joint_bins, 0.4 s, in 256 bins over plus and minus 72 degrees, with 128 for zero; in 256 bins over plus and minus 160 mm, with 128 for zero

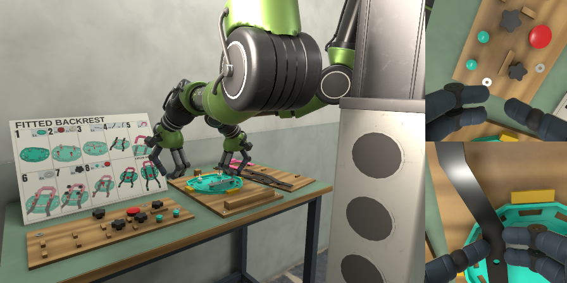R joints -34 4 78 -37 -105 -60, 416 -79 61, 0 -5 -100, -3 100 -5, 12, tips 0 -15 130, 12 14 131, -12 14 131. L joints -13 -24 113 -28 -54 -137, 379 199 114, 6 2 -100, 93 35 6, 14, tips 0 16 130, 12 -15 130, -12 -15 130. Torso joints 813. Base. Camera -286 511 355, 80 -56 -19, -57 -82 0

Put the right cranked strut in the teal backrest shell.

128 129 125 129 129 130 0 128 128 128 128 128 128 128 128 128 128 128 128 128 128 128 29 128 128 128 128 128 128 128 128 128 128 128 128 128
